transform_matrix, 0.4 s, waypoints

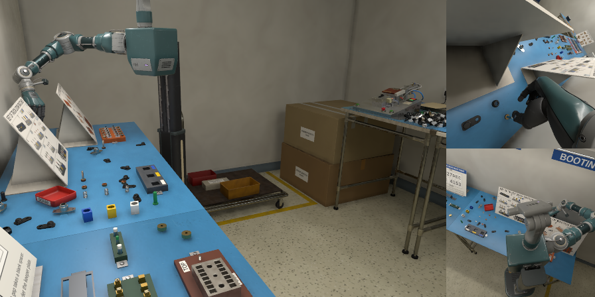R 460 -345 1025, 10 -13 -99, -4 99 -13, 13, tips 15 27 124, 16 66 125, 6 44 74, -10 41 66, -21 39 59. Base. Camera 1220 1298 1389, -77 -56 -30, -58 81 1
matrix: -0.995 -0.035 0.098 0.460 -0.047 0.991 -0.125 -0.345 -0.093 -0.129 -0.987 1.025; gripper: 0.013; thumb: 0.015 0.027 0.124; index: 0.016 0.066 0.125; middle: 0.006 0.044 0.074; ring: -0.010 0.041 0.066; little: -0.021 0.039 0.059
base: 0.000 0.000 0.000

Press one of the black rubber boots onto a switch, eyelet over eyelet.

matrix: -0.996 0.048 0.077 0.415 0.046 0.999 -0.021 -0.415 -0.078 -0.017 -0.997 0.952; thumb: 0.015 0.026 0.124; index: 0.015 0.066 0.125; ring: -0.010 0.041 0.065; little: -0.021 0.040 0.060
base: 0.000 0.000 -0.001
